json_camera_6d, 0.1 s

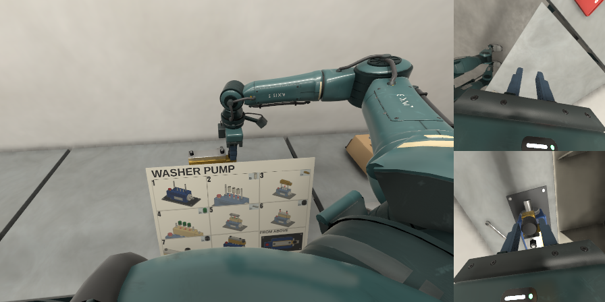R 19 3 600, 1 71 70, 8 70 -71, 38. L -541 144 306, 0 71 70, -50 -61 62, 28. Base. Head -30 45. Camera 588, 0 -71 -71
{"right": {"position": [0.019, 0.003, 0.600], "rotation": [0.997, -0.063, 0.048, 0.079, 0.701, -0.709], "gripper": 0.038}, "left": {"position": [-0.541, 0.144, 0.306], "rotation": [-0.868, 0.346, -0.356, -0.496, -0.611, 0.616], "gripper": 0.028}, "base": [0.000, 0.000, 0.000], "head": [-0.519, 0.784]}

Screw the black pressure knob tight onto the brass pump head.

{"right": {"position": [0.019, 0.003, 0.599], "rotation": [0.997, -0.063, 0.049, 0.079, 0.701, -0.709], "gripper": 0.044}, "left": {"position": [-0.541, 0.144, 0.306], "rotation": [-0.868, 0.346, -0.356, -0.496, -0.611, 0.616], "gripper": 0.028}, "base": [0.000, 0.000, 0.000], "head": [-0.519, 0.784]}
